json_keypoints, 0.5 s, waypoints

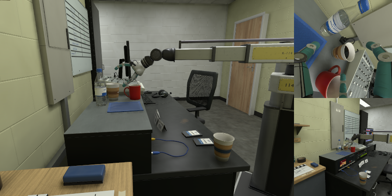R 524 -840 154, 41 -72 -56, -58 -68 45, 128, tips 0 -72 146, 62 36 147, -62 36 146. Camera 1225 -90 270, -76 -61 -23, -63 78 -1
{"arm": {"points": [474.8, -753.2, 220.7, 567.3, -789.7, 120.6, 480.8, -890.1, 187.1], "thumb": [0.0, -72.4, 146.4], "index": [62.3, 36.2, 146.5], "middle": [-62.3, 36.2, 146.5]}}

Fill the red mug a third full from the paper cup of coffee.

{"arm": {"points": [468.4, -827.4, 220.9, 561.9, -868.8, 123.6, 465.8, -964.0, 185.2], "index": [62.5, 36.4, 146.4], "middle": [-62.6, 36.4, 146.4]}}
